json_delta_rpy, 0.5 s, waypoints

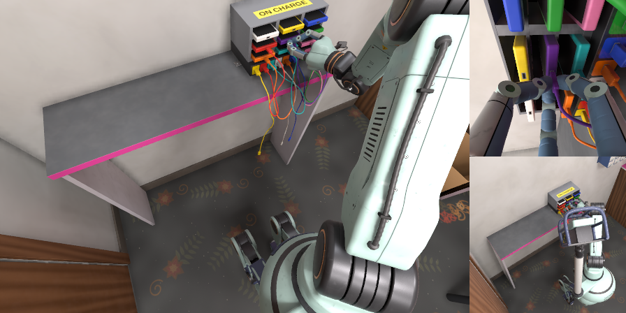R 552 -271 957, 97 18 -14, -21 47 -86, 3, tips 0 0 143, 8 14 147, -10 8 148. Base. Head -25 62. Camera 39 183 1389, 43 -20 -88, -42 -91 0

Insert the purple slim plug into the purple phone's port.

{"arm": {"position": {"x": 3.8, "y": 0.2, "z": 0.3}, "rotation": {"roll": 0.0, "pitch": -0.3, "yaw": 0.0}, "grip": 0.21, "thumb": {"thumb_x": 0.0, "thumb_y": -19.2, "thumb_z": -1.7}, "index": {"index_x": 13.3, "index_y": 7.8, "index_z": -1.3}, "middle": {"middle_x": -8.0, "middle_y": 3.0, "middle_z": -1.0}}, "head": {"pan": 0.1, "tilt": -0.1}}
